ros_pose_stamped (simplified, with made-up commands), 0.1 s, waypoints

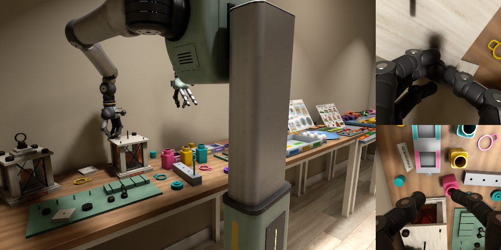R 478 -198 324, -1 0 -100, -100 7 1, 29, tips 0 -24 145, 23 102 129, 0 23 146, -23 101 131. L 627 139 188, 0 0 -100, -35 94 0, 18, tips 0 15 143, 23 -7 143, 0 -21 147, -23 -7 143. Base. Camera -416 543 426, 74 -65 -18, -67 -75 -2
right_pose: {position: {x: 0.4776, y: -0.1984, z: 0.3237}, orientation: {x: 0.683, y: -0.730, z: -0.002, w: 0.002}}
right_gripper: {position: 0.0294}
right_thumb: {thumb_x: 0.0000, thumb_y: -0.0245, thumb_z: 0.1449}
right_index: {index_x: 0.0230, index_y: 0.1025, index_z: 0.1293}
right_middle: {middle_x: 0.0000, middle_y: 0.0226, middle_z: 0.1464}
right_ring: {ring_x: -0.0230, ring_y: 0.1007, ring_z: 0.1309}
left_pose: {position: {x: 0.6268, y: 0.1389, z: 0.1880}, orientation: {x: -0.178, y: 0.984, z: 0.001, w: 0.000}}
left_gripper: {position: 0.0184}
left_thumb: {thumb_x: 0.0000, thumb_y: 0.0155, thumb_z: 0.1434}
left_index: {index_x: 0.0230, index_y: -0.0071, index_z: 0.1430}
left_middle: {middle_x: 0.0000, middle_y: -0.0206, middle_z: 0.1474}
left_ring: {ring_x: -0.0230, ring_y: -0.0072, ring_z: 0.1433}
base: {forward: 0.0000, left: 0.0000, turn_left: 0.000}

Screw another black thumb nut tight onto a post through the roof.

right_pose: {position: {x: 0.4782, y: -0.1985, z: 0.3232}, orientation: {x: 0.683, y: -0.730, z: -0.003, w: 0.002}}
right_gripper: {position: 0.0298}
right_thumb: {thumb_x: 0.0000, thumb_y: -0.0250, thumb_z: 0.1448}
right_index: {index_x: 0.0230, index_y: 0.1017, index_z: 0.1297}
right_middle: {middle_x: 0.0000, middle_y: 0.0224, middle_z: 0.1464}
right_ring: {ring_x: -0.0230, ring_y: 0.1035, ring_z: 0.1283}
left_pose: {position: {x: 0.6288, y: 0.1379, z: 0.1870}, orientation: {x: 0.186, y: 0.983, z: 0.002, w: -0.001}}
left_gripper: {position: 0.0027}
left_thumb: {thumb_x: 0.0000, thumb_y: 0.0074, thumb_z: 0.1404}
left_index: {index_x: 0.0230, index_y: -0.0094, index_z: 0.1437}
left_middle: {middle_x: 0.0000, middle_y: -0.0046, middle_z: 0.1419}
left_ring: {ring_x: -0.0230, ring_y: -0.0092, ring_z: 0.1438}
base: {forward: 0.0003, left: 0.0001, turn_left: 0.000}
